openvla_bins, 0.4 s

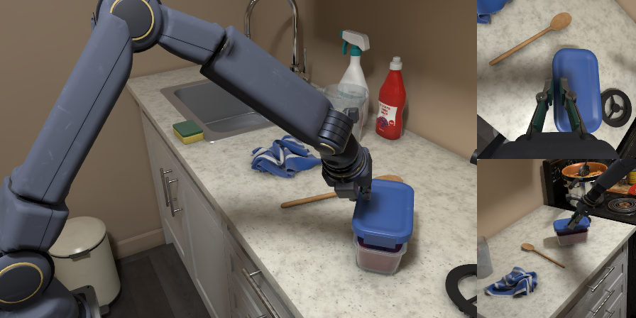R 219 61 776, 40 43 81, 90 -5 -42, 11. Camera 564, -6 -87 -49

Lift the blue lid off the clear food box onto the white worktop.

120 125 128 128 128 128 0
